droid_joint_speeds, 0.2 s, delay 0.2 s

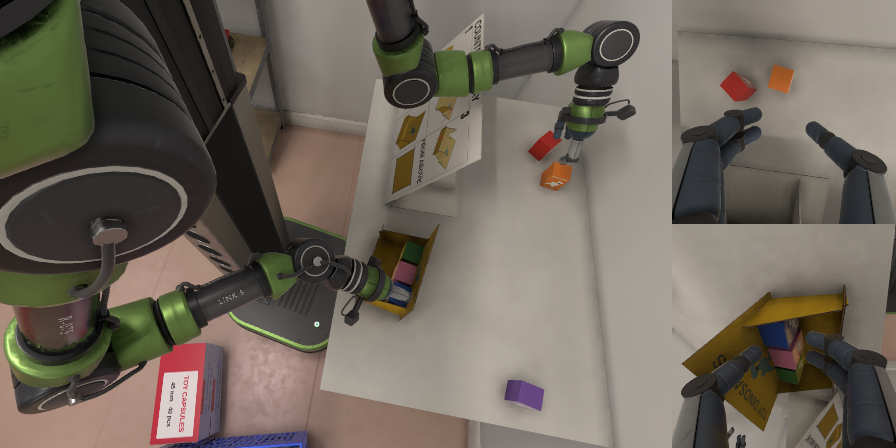R joints -49 -40 120 -62 -43 -86, 312 -84 100, 39 25 -89, -92 12 -37, 48, tips 0 -33 145, 12 32 146, -12 32 147. L joints 21 15 93 38 -99 83, 588 351 178, 23 13 -96, 19 -98 -9, 48, tips 0 33 145, 12 -32 147, -12 -32 146. Torso joints 739. Base. Camera 255 -287 844, -12 37 -92, 94 35 2

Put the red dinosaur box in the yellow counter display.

[1.16, -0.08, 0.25, 0.80, 0.01, 0.21, 0.62, 0.000, 0.000, 0.000, 0.000, 0.000, 0.000, 0.000, 0.000, 0.000, 0.16, 0.42, -1.11, -0.30, 0.88, 0.76, 0.62, 0.000, 0.000, 0.000, 0.000, 0.000, 0.000, 0.000, 0.000, 0.000, 0.000, 0.000, 0.000, 0.00]
